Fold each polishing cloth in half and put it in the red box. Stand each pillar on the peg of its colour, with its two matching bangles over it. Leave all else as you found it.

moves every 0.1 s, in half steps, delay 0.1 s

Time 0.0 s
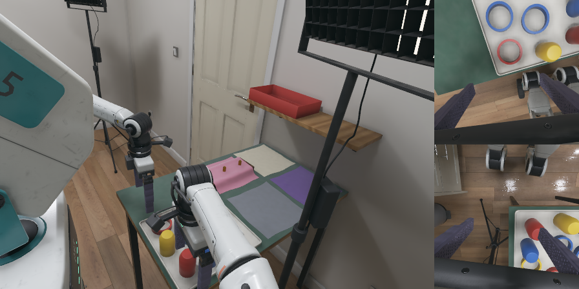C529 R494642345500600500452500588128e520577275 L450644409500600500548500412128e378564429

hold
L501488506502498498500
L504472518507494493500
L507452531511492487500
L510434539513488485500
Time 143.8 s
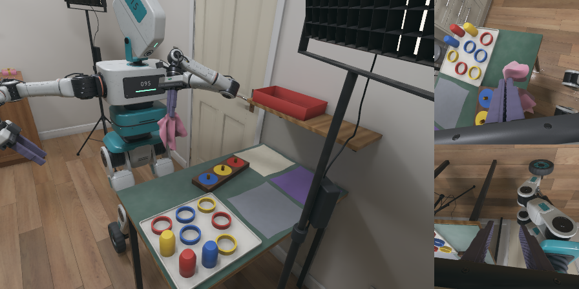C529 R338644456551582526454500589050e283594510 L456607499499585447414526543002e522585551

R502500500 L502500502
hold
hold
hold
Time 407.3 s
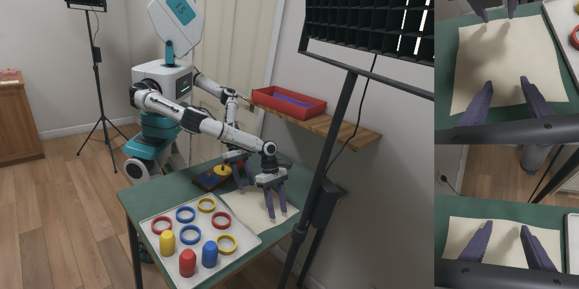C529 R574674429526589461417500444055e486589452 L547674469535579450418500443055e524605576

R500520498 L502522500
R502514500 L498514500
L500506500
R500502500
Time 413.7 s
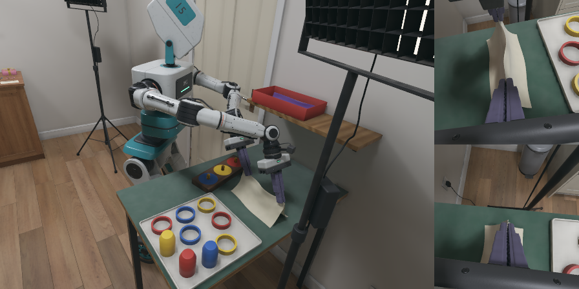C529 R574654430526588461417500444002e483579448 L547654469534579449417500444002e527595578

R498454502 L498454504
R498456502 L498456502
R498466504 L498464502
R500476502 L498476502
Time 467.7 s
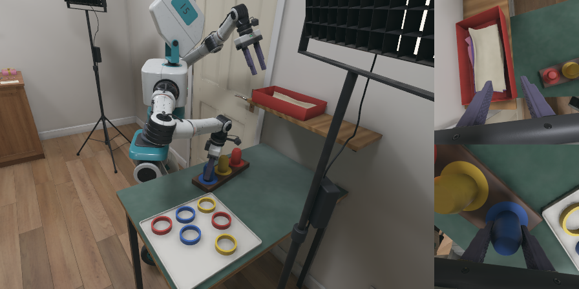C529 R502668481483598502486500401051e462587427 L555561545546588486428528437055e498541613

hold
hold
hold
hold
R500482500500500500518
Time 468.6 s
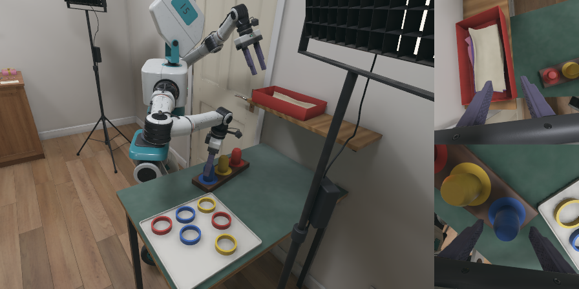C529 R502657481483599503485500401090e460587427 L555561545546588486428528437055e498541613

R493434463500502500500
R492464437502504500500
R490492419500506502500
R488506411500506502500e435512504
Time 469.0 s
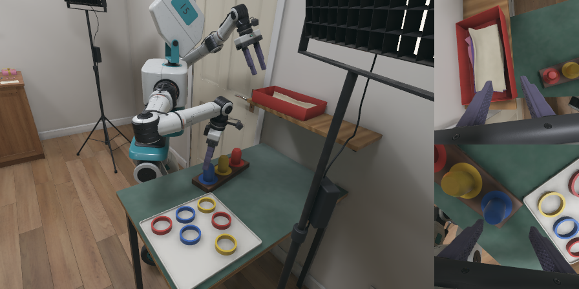C529 R500646471484599504483501401090e451587426 L555561545546588486428528437055e498541613

R490510411500506500500
R488510409498506500500
R488510411498504500500
R488512411498504500500
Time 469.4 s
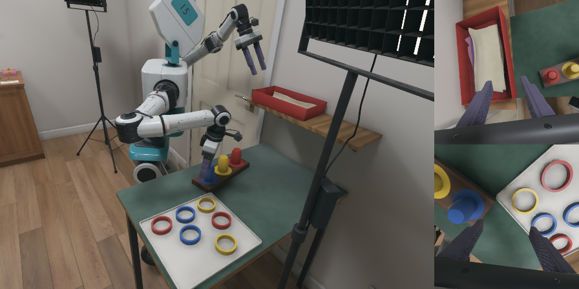C529 R498648451484599505479501402090e438588427 L555561545546588486428528437055e498541612

R488516413498506500500
R486522412498506500500
R484526414498504500500
R484528414498504500500
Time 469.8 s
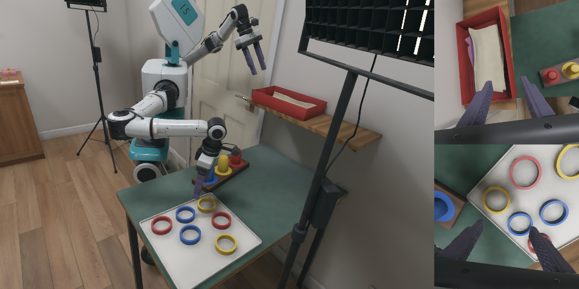C529 R495652432484599506475501403090e431587429 L555561545546588486428528437055e498541612

R486528416498504500500
R486528416498504500500
R486528416498504500500
R487540426498504500500e510506497 Le502500500
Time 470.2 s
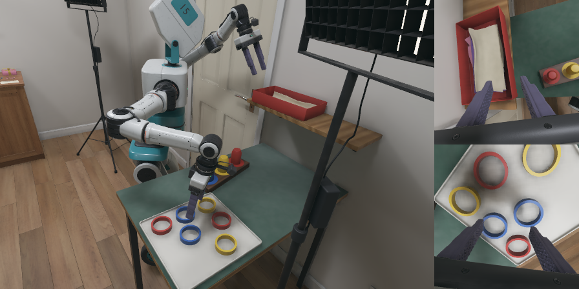C529 R491659411484598506472501404090e430586429 L555561545546588486428528437055e498541612

R489552441
R495550465498502500500
R499540488
R502522500
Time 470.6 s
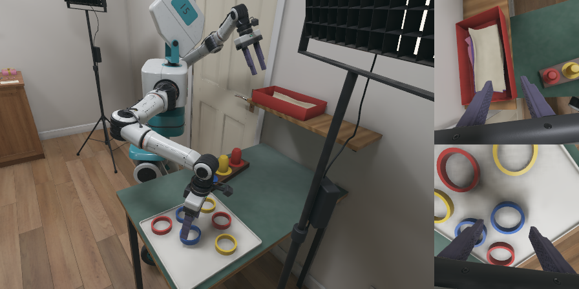C529 R489668402483598506470501405090e433587428 L555561545546588486428528437055e498541612

R500508502
hold
R500500500
hold
R502508500
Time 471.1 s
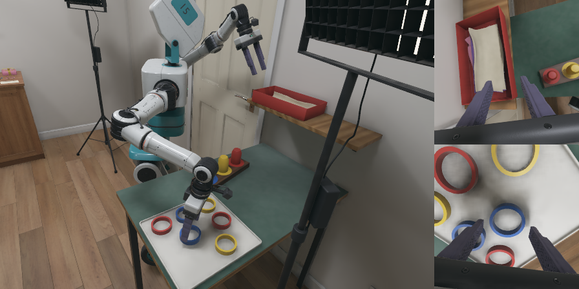C529 R489670403484598506470501405090e433587428 L555561545546588486428528437055e498541612

R502518500
R500528500500498500500
R500532500
R500526500
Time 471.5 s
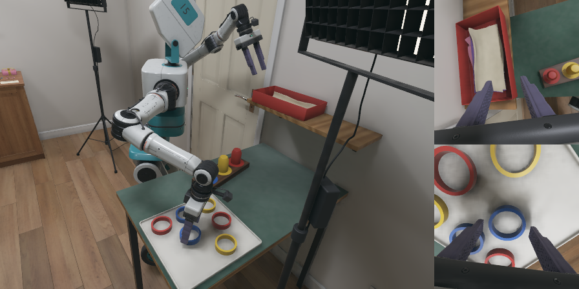C529 R489674402484598506471500404090e434587428 L555561545546588486428528437055e498541612

R500518500498500500500
R500510500
hold
hold
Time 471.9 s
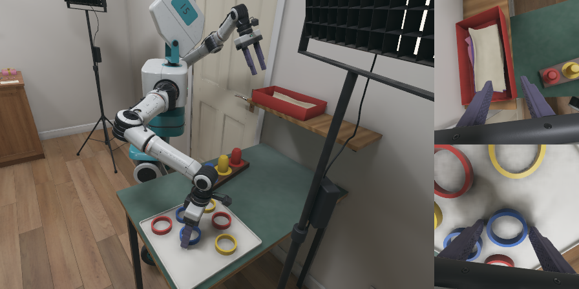C529 R489678403483599505471500404090e435587428 L555561545546588486428528437055e498541612

R502500500500500500491
hold
R500500500
hold
hold
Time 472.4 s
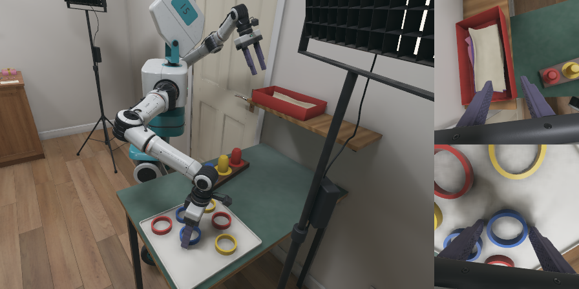C529 R489678403483599505471500404089e436587428 L555561545546588486428528437055e498541612

R500500500500500500491
hold
R500500500500500500491
hold
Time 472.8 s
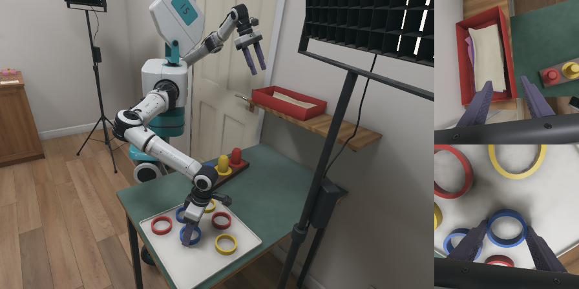C529 R489678403483599505471500404074e436587428 L555561545546588486428528437055e498541612

hold
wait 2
R500478500e490506503
R500454502
R499434510502500500500
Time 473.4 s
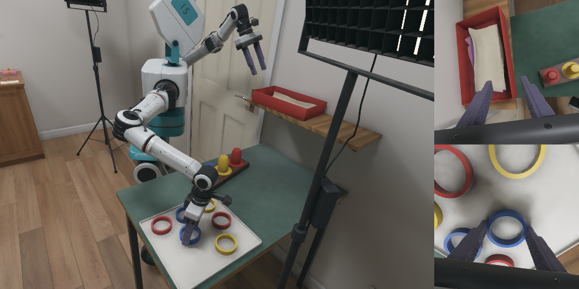C529 R489677403484599505471500404073e435587428 L555561545546588486428528437055e498541612

R502426522
R506438545502494500500
R510454569500490502500e486500503
R512466582500488502500e492504501
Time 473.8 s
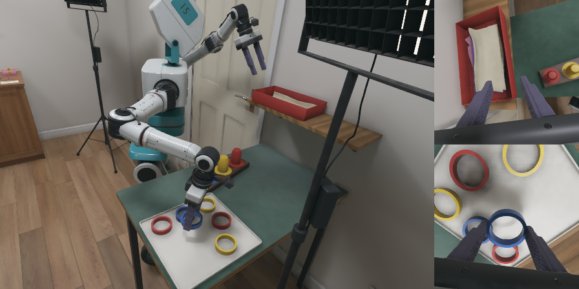C529 R490662408484599505473500404073e430586429 L555561545546588486428528437055e498541612

R514470584502488500500e498502500
R514472586502488500500e504500498
R514474586502488500500e510502497
R514474586502488500500e519502494
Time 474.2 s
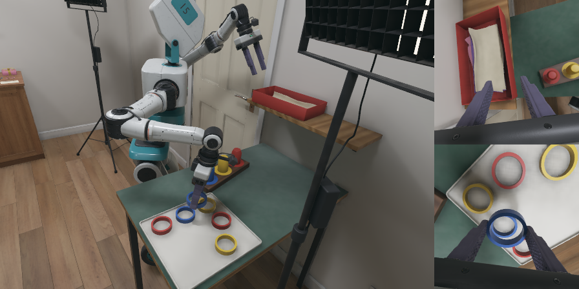C529 R493655426484599502482499402073e429586429 L555561545546588486428528437055e499541612

R514472584502490500500e525502494
R514474584502490502500e531502491
R514474586502488500500
R514480586502488500500
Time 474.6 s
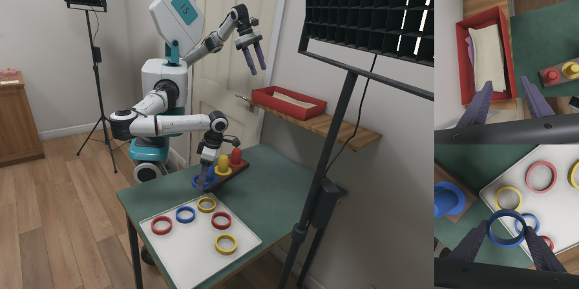C529 R496649444483599501490499401073e434587428 L555561545546588486428528437055e498541612

R514486588502488500500
R514494588502488500500
R514498588502488500500
R516502588502486500500
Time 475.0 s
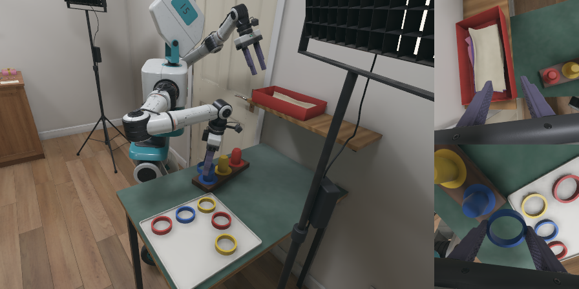C529 R499646463483599499499499400073e446586426 L555561545546588486428528437055e498541612

R514506584502486500500
R509516557502492500500
R503524528
R501518510
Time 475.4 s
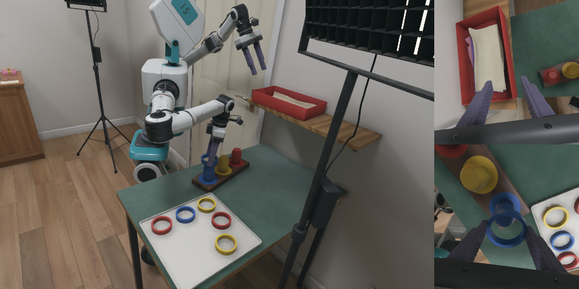C529 R502648480483599498508500400073e462586427 L555561545546588486428528437055e498541612

hold
hold
hold
R500510498
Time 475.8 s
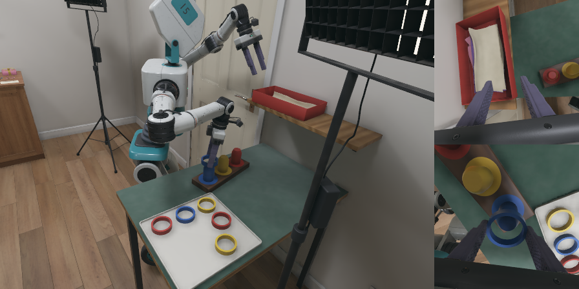C529 R502650481483599499508500400073e462586427 L555561545546588486428528437055e498541612

R500520498
R500530500500498500500
R500538500
R500540500500500500500
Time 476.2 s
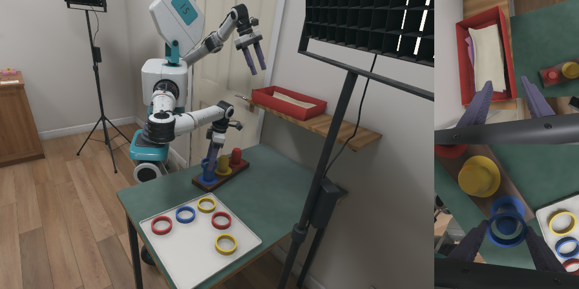C529 R502656481483599499509500400073e463586427 L555561545546588486428528437055e498541612

R500540500
R500540500
R500540500
R500540500
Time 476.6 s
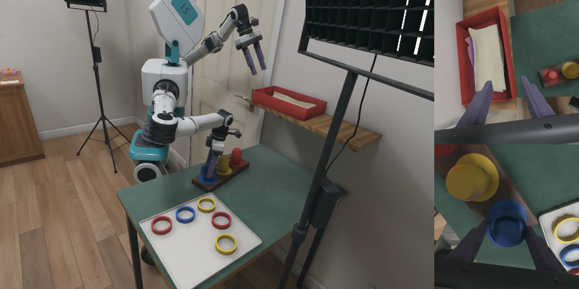C529 R502664481483598499509500400073e463587427 L555561545546588486428528437055e498541612

R500538500
R500530500500500500500
R500520500
R500510500
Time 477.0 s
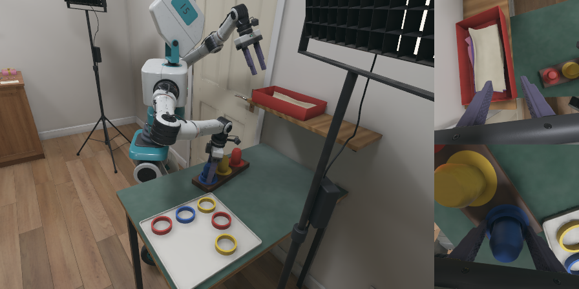C529 R502672481482598499509500400073e465588428 L555561545546588486428528437055e498541612

hold
R500500500
hold
R500500500500500500517
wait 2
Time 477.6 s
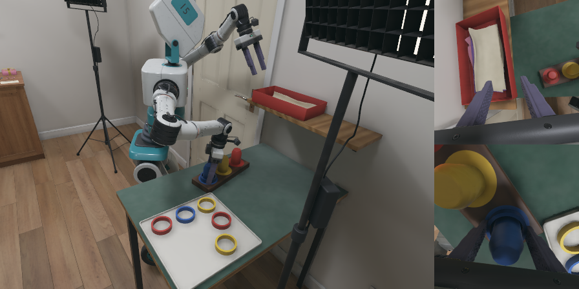C529 R502672481483598499509500400073e465588428 L555561545546588486428528437055e498541612

hold
hold
hold
R500478500
R500452500
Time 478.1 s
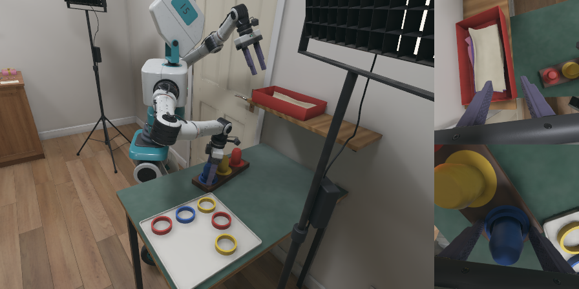C529 R502672481483598499509500400090e465588428 L555561545546588486428528437055e498541612

R500430500
R500414500
R497410492
R492418477500502502500
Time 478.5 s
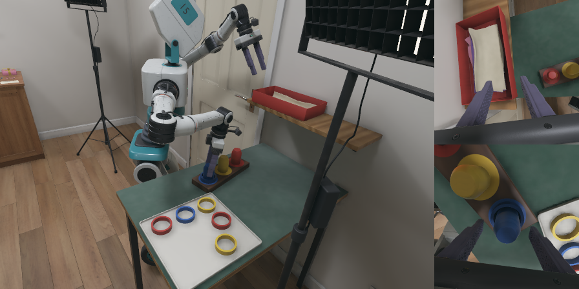C529 R502655481483599499509500400090e461586427 L555561545546588486428528437055e498541612

R483450450500508502500e446502495 Le500500502
R473482425500514502500e418508496
R468500413500516502500
R468508411498516502500
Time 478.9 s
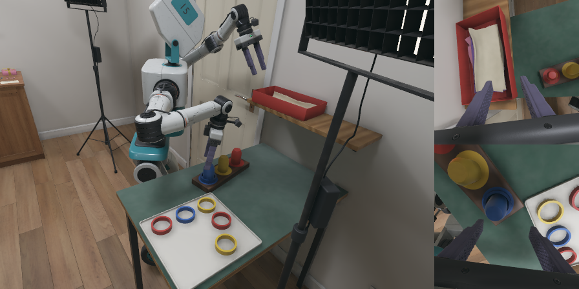C529 R499646471483599500503500400090e450586426 L555561545546588486428528437055e498541613

R470518413498516500500
R470526415498518500500e426500513
R470530417498518500500e438502514
R470534417498518500500e449500513
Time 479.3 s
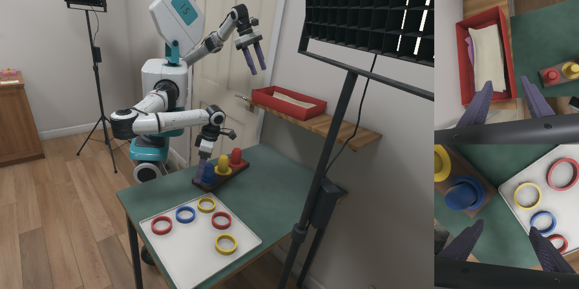C529 R491651450483598502489500401090e428586430 L555561545546588486428528437055e498541612

R469534419498518500500e457498512
R471538421500518500500e467498511
R476548429500516500500e477500506
R481558444498512500500e488502503
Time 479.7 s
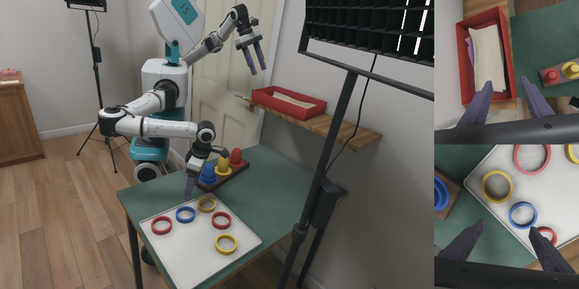C529 R485658434483598505477501403090e422586432 L555561545546588486428528437055e498541613

R489556469e496504500
R497544490498502500500e502502496
R500524498e502500496
Re500502502
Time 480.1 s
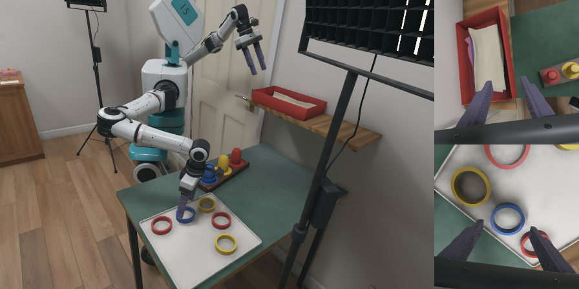C529 R482669426483598505471500404090e421587432 L555561545546588486428528437055e498542612

hold
hold
R500508502
R500518502
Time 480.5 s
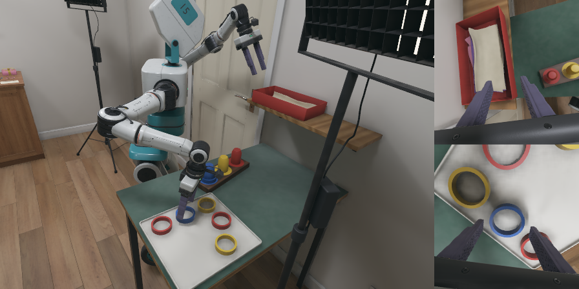C529 R482670426483598505471500404090e421587432 L555561545546588486428528437055e498541612

R500530500
R500534500500500498500
R500528500
R500520500
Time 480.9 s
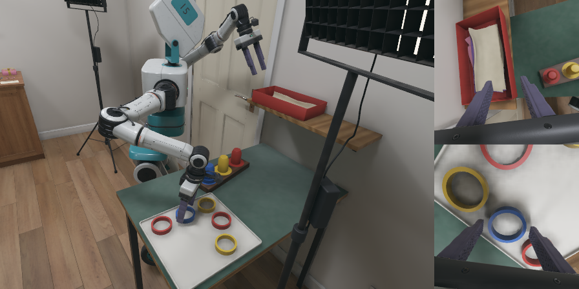C529 R482676427483598505471500404090e422587432 L555561545546588486428528437055e498541612

hold
hold
hold
R500500500500502500491
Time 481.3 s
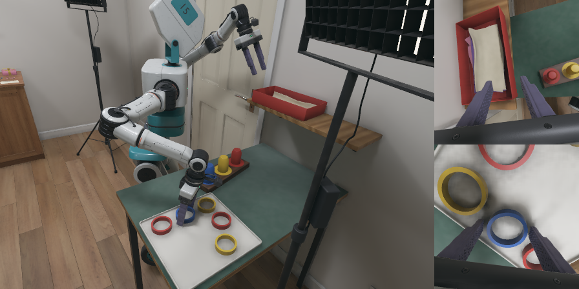C529 R482678427484599505471500404090e423587432 L555561545546588486428528437055e498541612

hold
R500500500500500500500
hold
hold
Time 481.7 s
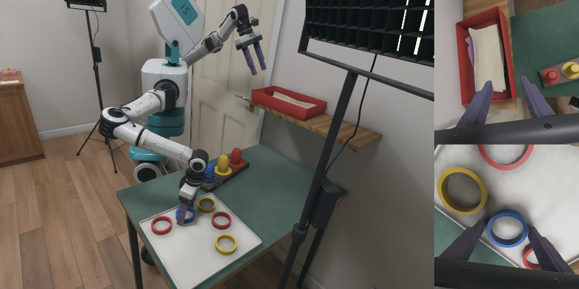C529 R482678427484599505471500404081e423587432 L555561545546588486428528437055e498541612

R500500500500500500491
hold
R500500500500500500491
hold
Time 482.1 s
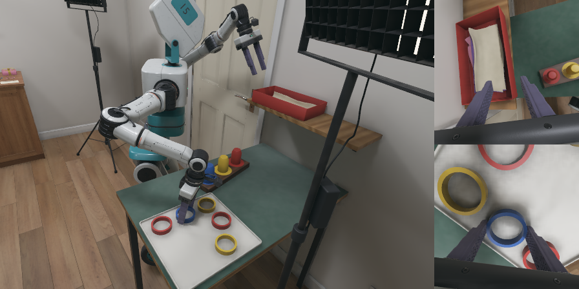C529 R482678427484599505471500404074e423587432 L555561545546588486428528437055e498541612

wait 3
R498480500
R500456502e487500505
R501434508e487502505
R506420519500496502500e494498501
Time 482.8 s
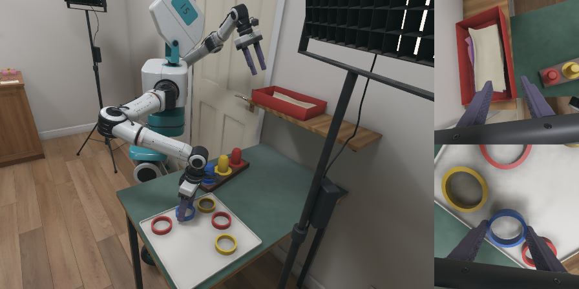C529 R482674427484599505471500404074e421587432 L555561545546588486428528437055e498541612

R513426537500490502500e504496496
R521438556500486502500e517498492
R526446567500482500500e527500488
R527450573502482500500
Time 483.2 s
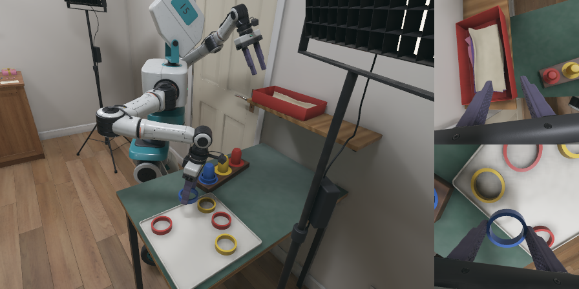C529 R486656436483599503478499402074e423586432 L555561545546588486428528437055e498541612

R527456575502482500500e543484486 Le500500500
R527462575502482502500
R529476579502484502500
R530488583502486500500
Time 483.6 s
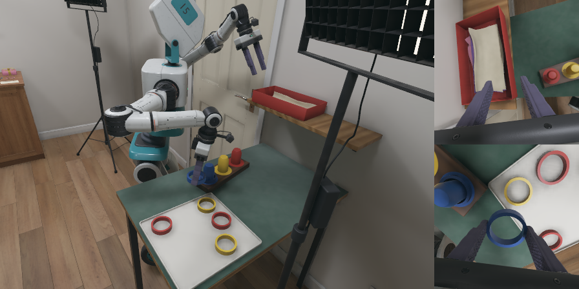C529 R492647453483598500492499400074e434584428 L555561545546588486428528437055e498541612

R530496585502486500500
R530500585502486500500
R530502585502486500500
R529506581502486498500
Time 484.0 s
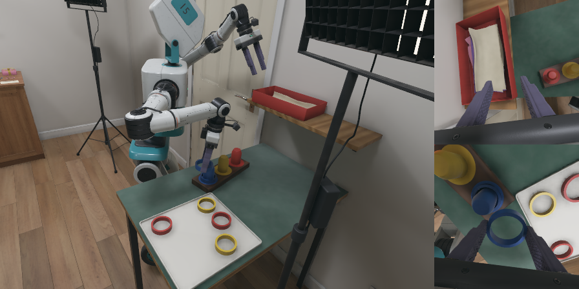C529 R498646469482598499502499400074e448585426 L555561545546588486428528437055e498541612

R521516556500490498500
R510524527
R503518508502500500500
hold
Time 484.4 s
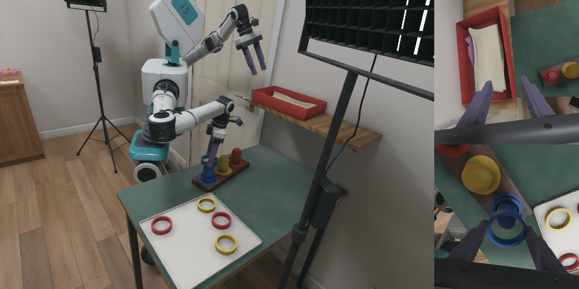C529 R502650481483598498509499400074e463586427 L555561545546588486428528437055e498541612

hold
hold
R500510500
R500520500
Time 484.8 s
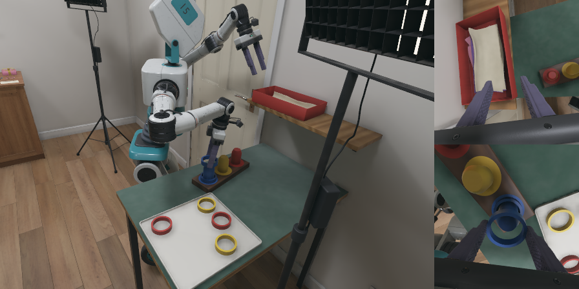C529 R502650481483598498509500400074e463586427 L555561545546588486428528437055e498541612

R500528500
R502534498
R502538500
R500538500
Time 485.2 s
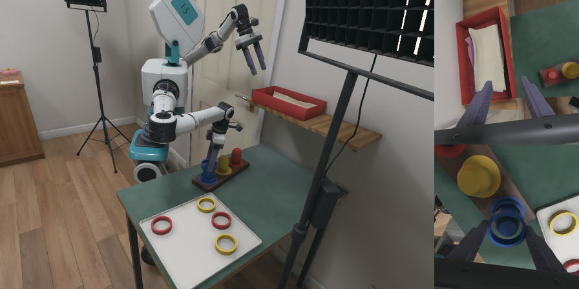C529 R502656481482598498509500400074e463586427 L555561545546588486428528437055e498541612

R500538500
R500538500
R500530500
R500520498
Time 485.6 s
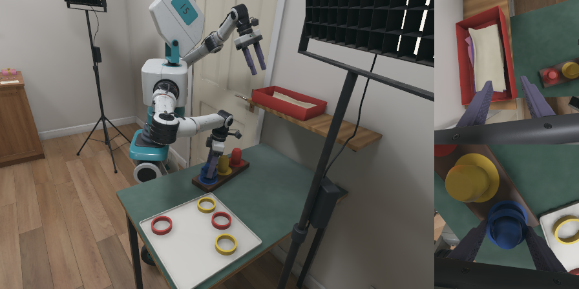C529 R502666481482598498509500400074e465587427 L555561545546588486428528437055e498541612

hold
R500502500
hold
hold
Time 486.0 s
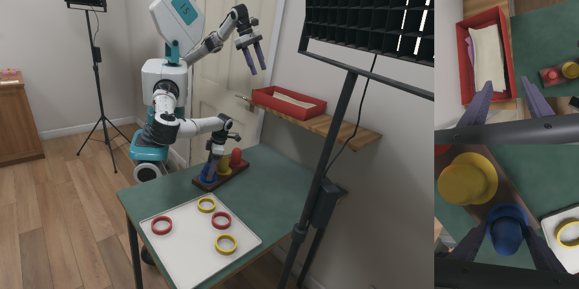C529 R502668481483598498509500400074e465587427 L555561545546588486428528437055e498541612

R500500500500500500516
hold
hold
hold
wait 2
